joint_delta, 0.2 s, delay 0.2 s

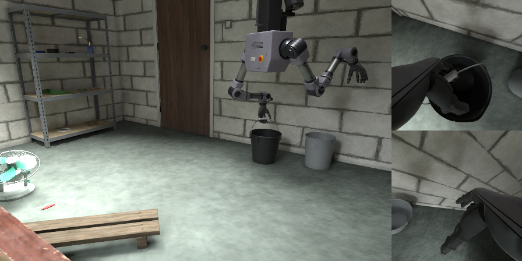R joints 35 -3 110 -3 -109 -1, 567 -257 745, 0 0 -100, 100 0 0, 96, tips 15 -12 123, 26 105 124, 5 106 125, -16 106 122, -40 102 103. L joints -20 16 107 18 -78 91, 305 312 378, 6 -65 -75, -13 -76 64, 67, tips 15 -6 125, 24 -88 126, 5 -89 125, -15 -89 122, -37 -88 109. Torso joints 223. Base. Camera -1227 -1537 916, 39 88 -26, 91 -41 -1

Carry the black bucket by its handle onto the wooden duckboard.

R500499500500500500500 L498458490458531486499t500500500i500500500m500500500r500500500l500499500
